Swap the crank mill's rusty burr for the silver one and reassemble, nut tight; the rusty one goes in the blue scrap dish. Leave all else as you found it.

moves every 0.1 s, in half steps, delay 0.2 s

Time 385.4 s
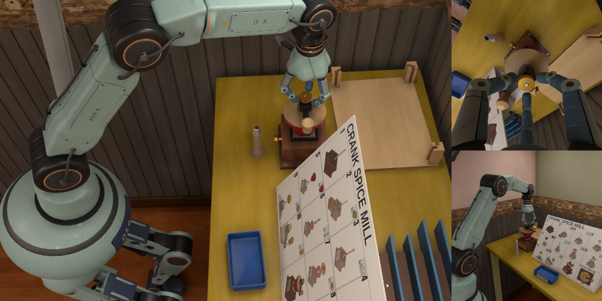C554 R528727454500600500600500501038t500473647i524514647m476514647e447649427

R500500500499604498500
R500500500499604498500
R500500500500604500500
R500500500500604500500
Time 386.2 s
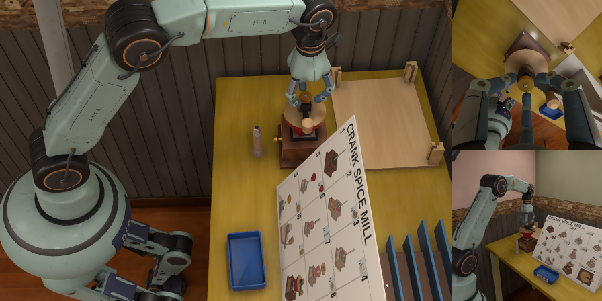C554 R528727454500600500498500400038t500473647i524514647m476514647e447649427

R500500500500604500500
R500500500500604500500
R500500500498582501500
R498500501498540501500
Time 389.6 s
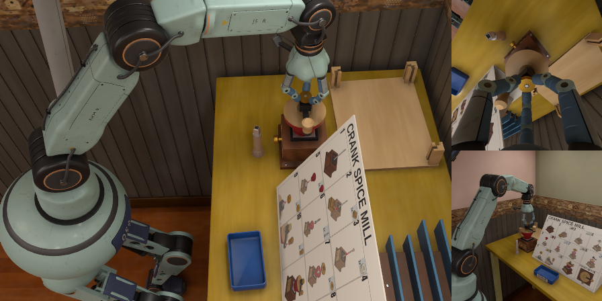C554 R527727454500600500589500545023t500481647i517508646m482510646e446649427

R504498499500394500500
R504498499502396499500t500519490i476490486m523486486
R504498499502396499500
R503498500500394500500
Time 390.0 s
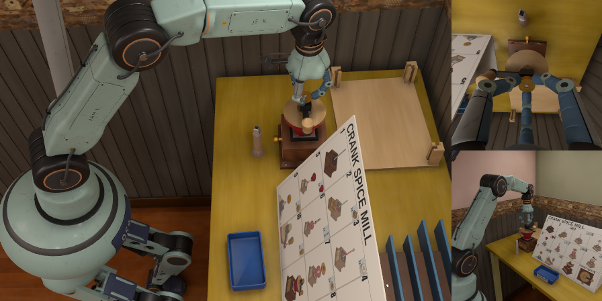C554 R527727454500600500530500595023t500481646i518508646m482510646e446649427

R503498500500394500500
R503498500502396499500
R503498500502394499500
R503498500502396499500
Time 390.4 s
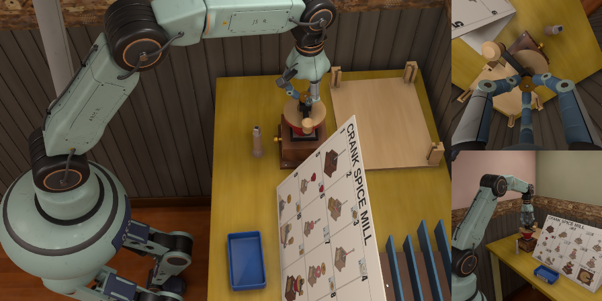C554 R527727454500600500453500588023t500482646i517509646m482510646e446649427

R501498502500396500500
R501498502500396500500
R501498502502396499500
R500498500502420499500
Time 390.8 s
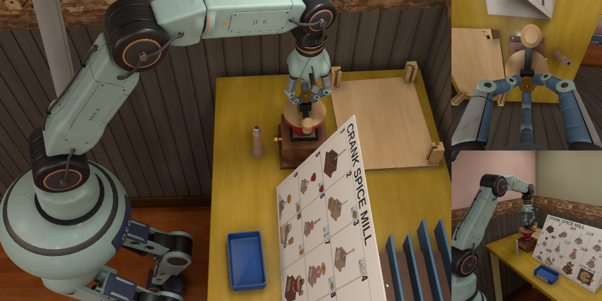C554 R528727454500600500407500537023t500482646i517509646m482510646e446649427

R500498500500462500500
R500498500500490500500t500516492i479491489m522489488
Rm521489488
R498498501500500500500m522489488
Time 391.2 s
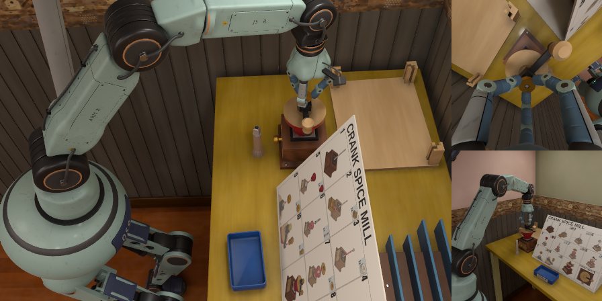C554 R528727454500600500402500481023t500482646i517510646m481510646e446649427

Rt500508497i489495495m512494495
Rt500501500i500499500m500499500
Rt500498500i502501500m498501500
Rt500496500i503502500m497502500
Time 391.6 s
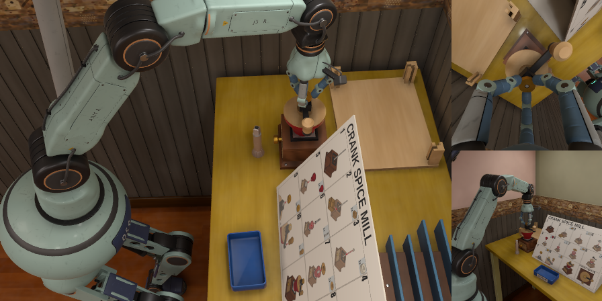C554 R528726454500600500402500481025t500481647i518510647m481511647e446649427

R500500500t500493499i505503499m495503499
Rt500493500i505503500
Rt500496500i503502500m498502500
hold
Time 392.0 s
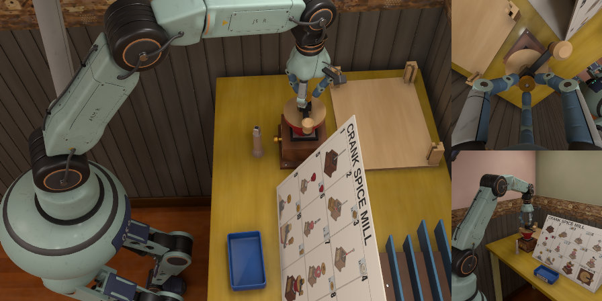C554 R528726454500600500402500481036t500474646i522513646m476513646e446649427

R500500500500524500500
R500500500500566500500
R500500500500594500500
R500500500498602501500
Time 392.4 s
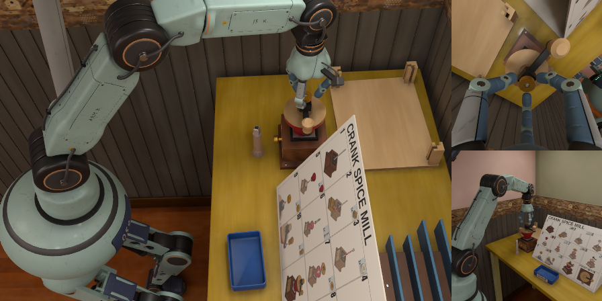C554 R528726454500600500400500505039t500473647i523513646m476514647e446649427

R500500500498604501500
R500500500500606500500
R500500500500604500500
R500500500498604501500
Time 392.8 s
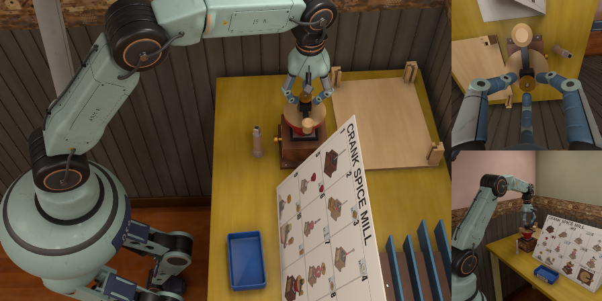C554 R528726454500600500426500567039t500473647i523513646m476514647e446649427

R500500500498604501500
R500500500498606501500
R500500500500604500500
R500502500499604498500
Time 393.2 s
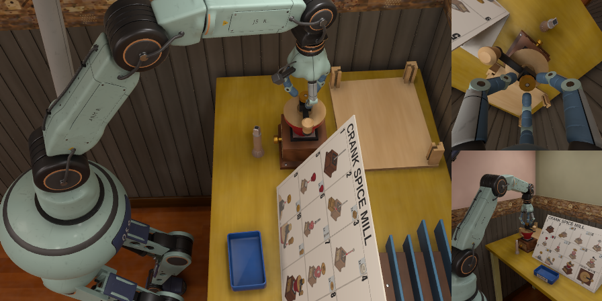C554 R528726454500600500507500600039t500473647i523513646m476514647e447649427

R500500500498604501500
R500500500498604501500
R500500500500604500500
R500500500500604500500
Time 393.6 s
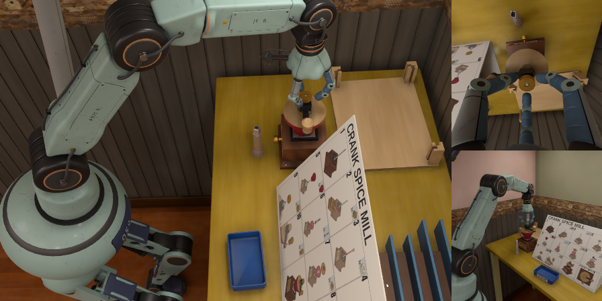C554 R528726454500600500569500572039t500473647i523513646m476514647e446649427

R500500500500606500500
R500500500500604500500
R500500500498606501500
R500500500498606501500
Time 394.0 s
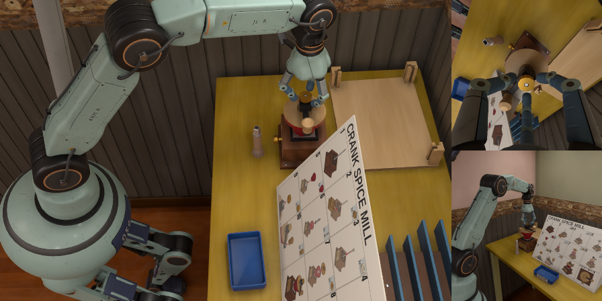C554 R528726454500600500600500491039t500473647i523513646m476514647e446649426

R500500500499604498500
R500500500499604498500
R500500500500604500500
R500500500500604500500
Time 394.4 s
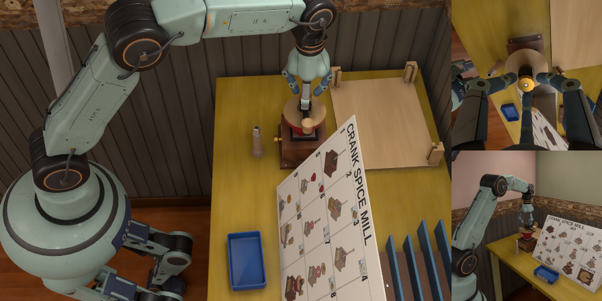C554 R528726454500600500570500429039t500473647i523513646m476514647e446649427

R500500500498604501500
R500500500498604501500
R500500500500606500500
R500500500500606500500
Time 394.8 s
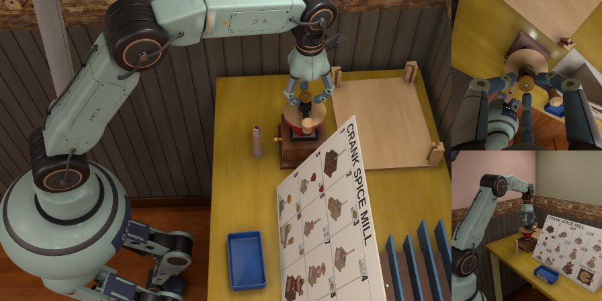C554 R528726454500600500488500401039t500473647i523513646m476514647e447649427

R500500500497604500500
R500500500497604500500
R500500500500582500500
R500500500500540500500
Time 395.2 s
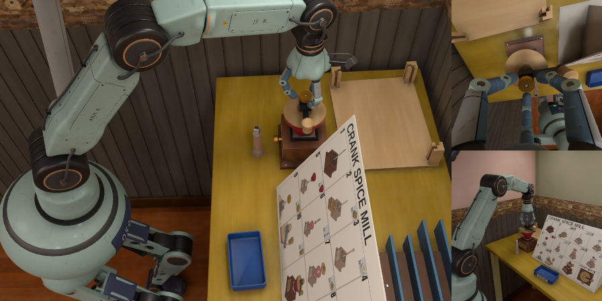C554 R528726454500600500421500439039t500473647i523513646m476514647e446649427

hold
hold
hold
Rt500505500i496498500m504497500
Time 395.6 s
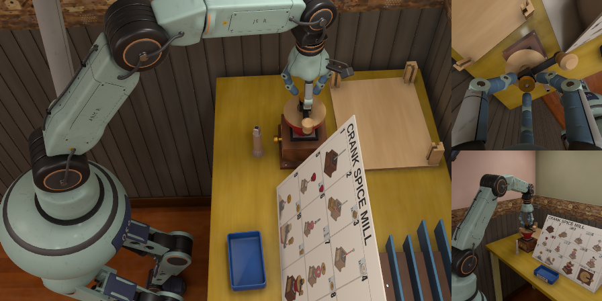C554 R528726454500600500411500454039t500473647i523513646m476514647e446649427

hold
Rt500505500i496498500m504497500
Rt500505500i496498500m505498500
Rt500505500i496498500m505498500
Rt500505500i496498500m501500500
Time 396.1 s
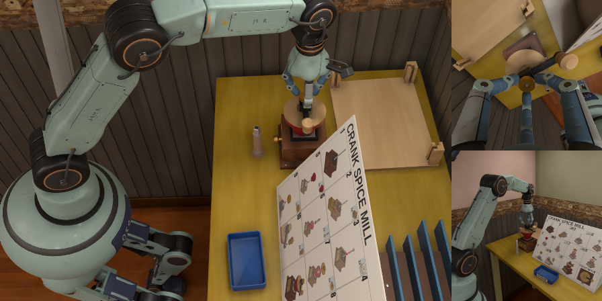C554 R528726454500600500411500454029t500478647i519511646m480511647e446649427

Rt500503499i496498499m505497498
Rt500510495i487492493m514491493
Rt500514493i483490490m519489490
hold
R500500500500476500500
R500498500500434500500
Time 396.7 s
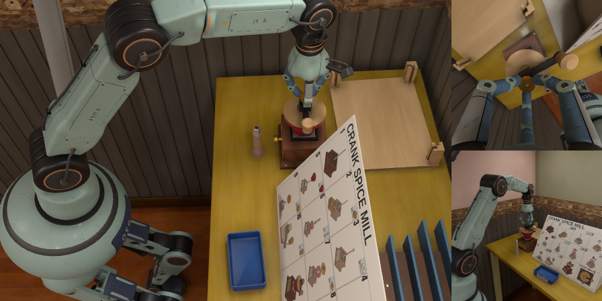C554 R528726454500600500411500454023t500481646i517510646m482510647e446649427

R500498500502406499500
R500500500503398500500t500514493i484490490m519490489
R499498498500396500500t500516492i482488489m522489488
R499498498500394500500t500518491i480487487m524488486
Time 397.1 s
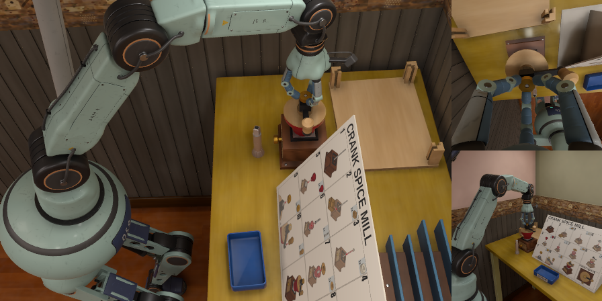C554 R528726454500600500446500416023t500481646i516510646m482510647e446649427

R499498498500394500500t500519490i479487487m525487485
R500498497502396499500m524487485
R502498499502396499500
R502498499500394500500
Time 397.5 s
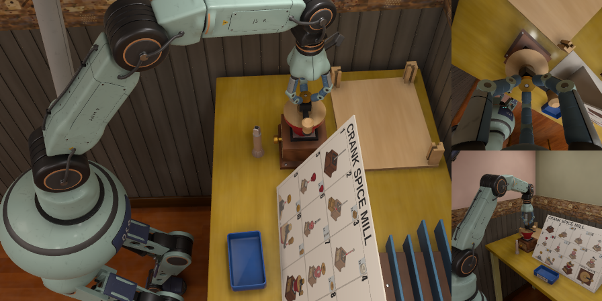C554 R528726454500600500533500405022t500481646i516510646m482509646e446649427

R502498499500396500500
R500498497500396500500
R500498497500396500500
R502498499502394499500
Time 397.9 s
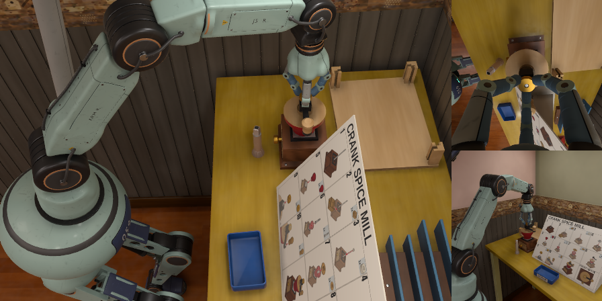C554 R527726454500600500590500457022t500481646i517510646m483509646e446649427

R503498498503394500500
R503498498500396500500
R502498499500396500500
R502498499502394499500
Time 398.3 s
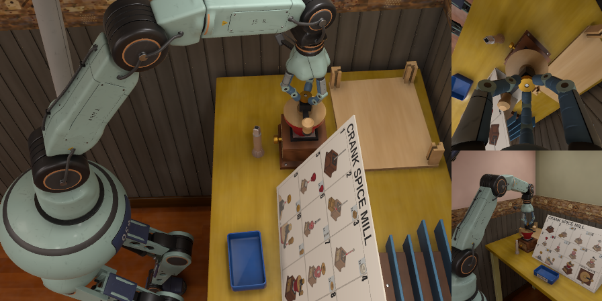C554 R527726454500600500597500526022t500481646i517509646m483509646e446649427

R502498499502396499500
R502498499500396500500
R503498500500394500500
R503496500502396499500
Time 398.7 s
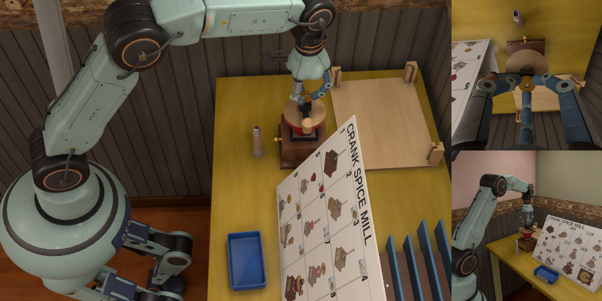C554 R527726454500600500549500587022t500481646i517510646m483510646e446649426

R502496499502394499500
R502496499500396500500
R503494500500396500500
R501494502502394499500i477487486m523487486
